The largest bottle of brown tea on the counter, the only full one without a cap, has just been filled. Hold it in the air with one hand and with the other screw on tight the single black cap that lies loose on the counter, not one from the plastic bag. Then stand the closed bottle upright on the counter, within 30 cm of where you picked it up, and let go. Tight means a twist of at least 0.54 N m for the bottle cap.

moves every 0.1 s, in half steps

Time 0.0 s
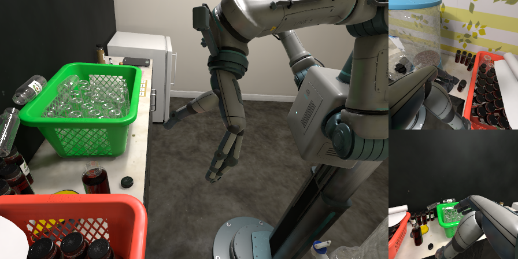C535 R523538411452573451415474545093t515490622i521603619m504605623r487605619l472601598e597525505 L503555316441578480435468569093t515510622i521397619m504395623r487394619l472398598e596501375

Lt500499500i500501500m500501500r500501500l500501500
L497502503497504497500t500488500i500511503m500512500r500512500l500508504
L493504508495510494500
L490506513494516489500t500489500m500511500r500511500e498496488
L485510517492522484500t500489500i500509502m500511500r500510500l500505502e498494481
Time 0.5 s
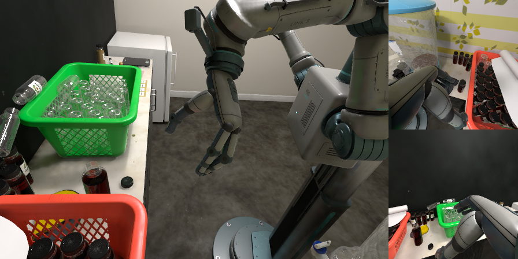C535 R523538411452573451415474545093t515490622i521603619m504605623r487605619l472601598e597524505 L502556319444581482440475576075t515498622i521407622m504408623r488407620l472406602e595501374

L482512519489526480500t500495500i500510501m500501500r500508500l501508503e495494478
L481512521488528482500t501482499i499517501m500503500e492496478
L479512522489528483500t500499500i500503500m500503500l500503501e491496476
L478514523491528482500t500501500i500498500l500501500e488500482
L475514523489528480500t500502500i500498500m500502500
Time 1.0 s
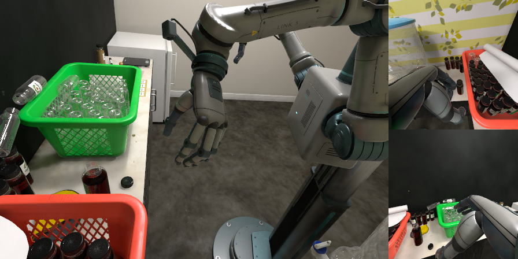C535 R523538411452573451415474545093t515490622i521603619m504605623r487605619l472601598e597525505 L496560325455589487460493591060t515490622i521417623m504414623r488414620l472413605e593500369

L473516524489528480500t501483497i500509500m500505499
L473516524491530482500t500499500i500499500m500501500l500499500
L472516523491530482500t500504500l500500501
L472518523491528482500t499510501
L470518524491528482500
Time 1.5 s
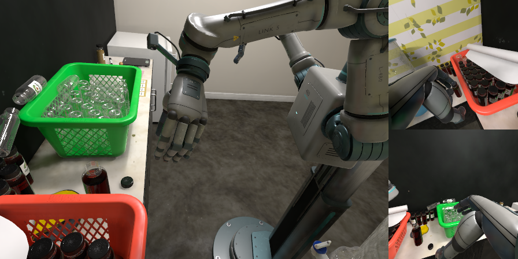C535 R523538411452573451415474545093t515490622i521603619m504605623r487605619l472601598e597525505 L489565331469594489487507599058t515489622i521416623m504415623r488414620l472413605e587502368

L469520525491528482500
L466518525491530482500i500499500e474512506
L466520525491530482500
L468520524492528484500
L465520523492528484500
